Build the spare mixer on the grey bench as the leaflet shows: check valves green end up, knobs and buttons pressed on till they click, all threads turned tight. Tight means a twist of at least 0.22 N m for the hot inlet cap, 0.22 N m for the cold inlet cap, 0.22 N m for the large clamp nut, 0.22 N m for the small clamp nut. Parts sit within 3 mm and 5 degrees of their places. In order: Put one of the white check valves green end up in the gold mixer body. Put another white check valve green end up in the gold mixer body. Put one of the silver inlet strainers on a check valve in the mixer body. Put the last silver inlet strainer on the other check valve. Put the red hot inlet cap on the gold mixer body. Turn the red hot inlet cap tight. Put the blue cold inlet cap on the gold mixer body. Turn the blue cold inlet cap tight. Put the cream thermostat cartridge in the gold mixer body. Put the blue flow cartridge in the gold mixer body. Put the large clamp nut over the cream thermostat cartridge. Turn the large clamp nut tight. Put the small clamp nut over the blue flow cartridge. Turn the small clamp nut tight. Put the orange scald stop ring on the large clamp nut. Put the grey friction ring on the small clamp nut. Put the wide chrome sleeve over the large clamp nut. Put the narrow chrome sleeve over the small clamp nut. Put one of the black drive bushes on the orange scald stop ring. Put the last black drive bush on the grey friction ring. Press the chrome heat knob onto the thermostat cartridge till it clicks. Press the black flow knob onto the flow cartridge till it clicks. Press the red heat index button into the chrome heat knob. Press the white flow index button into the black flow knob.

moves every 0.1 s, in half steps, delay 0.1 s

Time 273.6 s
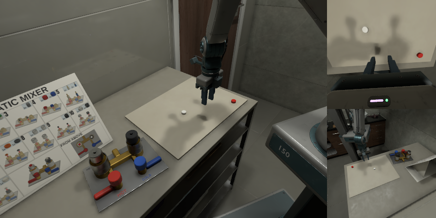C538 R538619413499600500573500568036e547485367

R594518557502506499500e542514560
R590518555499506498500e546516560
R582520552499504498500e543520557
R573524547500504500500e540522552
R559528536
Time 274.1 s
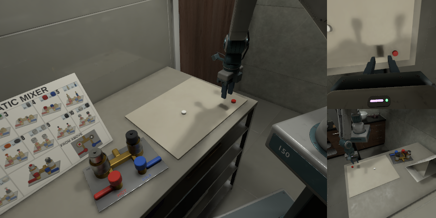C538 R562624428500600500577500564036e558489383

R542534527502502499500
R525532515502502499500
R510522506
R503510501
hold
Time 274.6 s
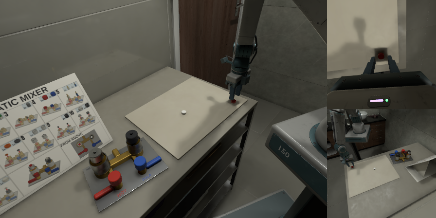C538 R572632434500600500578500563036e564495392

hold
R498500501
hold
hold
hold
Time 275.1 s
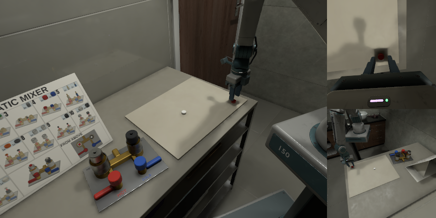C538 R572632434500600500578500563036e564495392

R500508500
R497516499
R497524499
R497524499
R500516500
R502510499
